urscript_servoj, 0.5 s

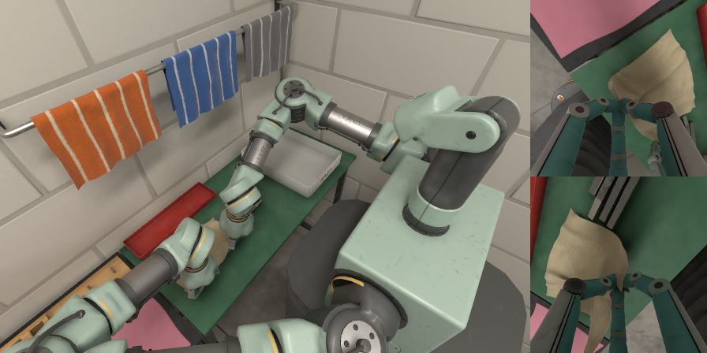R joints 103 -1 -111 107 -120 83 85, 420 75 899, 21 0 -98, -98 0 -21, 1, tips 0 -8 143, 8 4 143, -8 4 143. L joints 114 52 -123 137 -125 81 62, 390 236 926, 19 0 -98, 98 0 19, 0, tips 0 9 143, 5 -3 142, -5 -3 141. Torso joints 346. Base. Camera 49 362 1625, 45 -53 -72, -78 -62 -3
servoj([1.7950, -0.0182, -1.9387, 1.8637, -2.0916, 1.4411, 1.4837]) # right
rq_move(253) # right
set_thumb([0.000, -0.008, 0.143]) # right
set_index([0.008, 0.004, 0.143]) # right
set_middle([-0.008, 0.004, 0.143]) # right
servoj([1.9920, 0.9032, -2.1506, 2.3936, -2.1756, 1.4182, 1.0844]) # left
rq_move(255) # left
set_thumb([0.000, 0.009, 0.143]) # left
set_index([0.005, -0.003, 0.142]) # left
set_middle([-0.005, -0.003, 0.141]) # left
set_torso([0.346])
set_base([0.000, 0.000, 0.0000])

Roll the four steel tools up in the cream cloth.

servoj([1.7328, -0.0124, -1.9344, 1.8475, -2.0427, 1.4273, 1.4522]) # right
rq_move(206) # right
set_thumb([0.000, 0.014, 0.127]) # right
set_index([-0.022, -0.012, 0.116]) # right
set_middle([0.021, -0.012, 0.116]) # right
servoj([1.9120, 0.8928, -2.1684, 2.3918, -2.1429, 1.4088, 1.0826]) # left
rq_move(207) # left
set_thumb([0.000, -0.014, 0.127]) # left
set_index([-0.022, 0.012, 0.117]) # left
set_middle([0.021, 0.012, 0.117]) # left
set_torso([0.347])
set_base([0.000, 0.000, 0.0002])
